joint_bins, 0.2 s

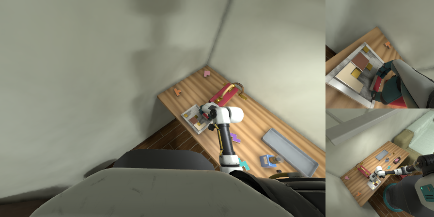R joints -4 13 104 27 -65 -42, 422 -259 840, 12 -16 -98, 78 63 -1, 42, tips 16 17 125, 24 74 125, 7 74 125, -10 42 59, -22 41 53. Torso joints 458. Base. Camera 57 -2 1544, 50 2 -86, 3 -100 0

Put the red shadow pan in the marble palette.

129 128 125 128 130 126 72 128 128 128 128 128 128 128 128 128 128 128 128 128 128 128 128 128 128 128
